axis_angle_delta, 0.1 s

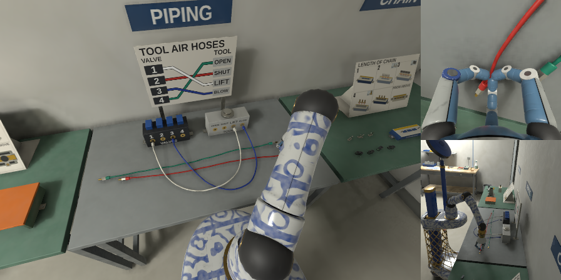R 458 -379 851, -1 -6 -100, 100 -6 0, 2, tips 0 -11 132, 8 5 132, -3 6 131. Base. Camera 15 132 1605, 63 -16 -76, -25 -97 0

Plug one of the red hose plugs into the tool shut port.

position: 0.2 0.6 2.2; rotation: -0.01 -0.01 1.00 1.8; gripper: 0.7; thumb: 0.0 1.6 -1.2; index: -2.1 -1.3 -2.0; middle: 1.6 -1.2 -1.8
base: 0.0 0.0 0.0
